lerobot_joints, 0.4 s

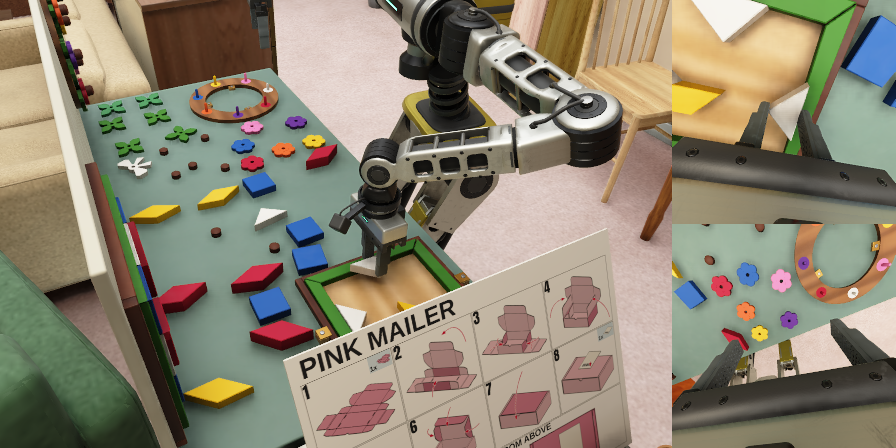R joints 101 51 -81 120 -75 102 -109, 359 -180 251, 0 0 -100, 0 -100 0, 110. L joints 91 101 -111 127 -103 73 -140, 266 407 52, 0 0 -100, 20 -98 0, 36. Torso joints 401. Base. Camera 516 1053 731, -20 -73 -65, -96 26 0
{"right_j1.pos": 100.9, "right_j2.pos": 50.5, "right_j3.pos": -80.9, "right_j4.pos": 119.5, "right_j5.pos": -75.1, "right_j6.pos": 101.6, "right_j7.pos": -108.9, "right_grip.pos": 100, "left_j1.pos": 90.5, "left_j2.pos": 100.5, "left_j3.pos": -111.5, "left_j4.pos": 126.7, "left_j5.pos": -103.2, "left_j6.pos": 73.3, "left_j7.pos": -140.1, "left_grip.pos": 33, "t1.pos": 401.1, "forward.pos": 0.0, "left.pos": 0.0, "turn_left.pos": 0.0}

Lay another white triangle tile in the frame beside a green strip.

{"right_j1.pos": 100.9, "right_j2.pos": 50.5, "right_j3.pos": -80.9, "right_j4.pos": 119.5, "right_j5.pos": -75.1, "right_j6.pos": 101.6, "right_j7.pos": -108.9, "right_grip.pos": 100, "left_j1.pos": 88.7, "left_j2.pos": 99.1, "left_j3.pos": -113.3, "left_j4.pos": 125.8, "left_j5.pos": -105.0, "left_j6.pos": 70.2, "left_j7.pos": -139.4, "left_grip.pos": 0, "t1.pos": 401.2, "forward.pos": 0.0, "left.pos": 0.0, "turn_left.pos": 0.0}
